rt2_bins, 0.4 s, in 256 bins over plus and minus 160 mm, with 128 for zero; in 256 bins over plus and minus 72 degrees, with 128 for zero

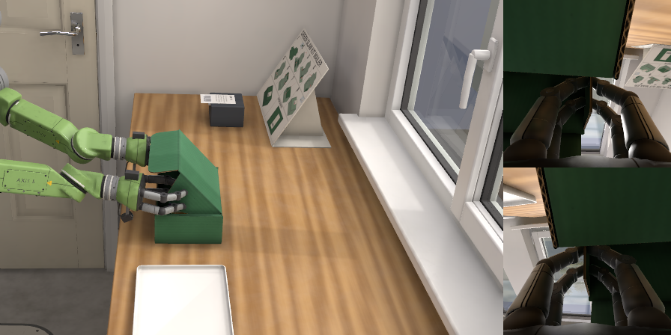R 591 -110 122, 99 -6 -9, 7 100 6, 0, tips 18 -7 146, 18 5 145, -18 7 146, -18 -5 145. L 591 113 125, 99 6 -9, -7 100 -6, 0, tips 18 8 146, 18 -4 146, -18 -8 146, -18 5 146. Base. Camera 598 -1522 954, 10 88 -47, 100 -7 7

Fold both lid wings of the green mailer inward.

0 127 130 127 128 126 130 255 128 128 128 128 128 128 128 128 128 128 128 128 127 127 126 129 126 127 255 128 130 130 128 126 130 128 125 131 128 131 131 128 128 128
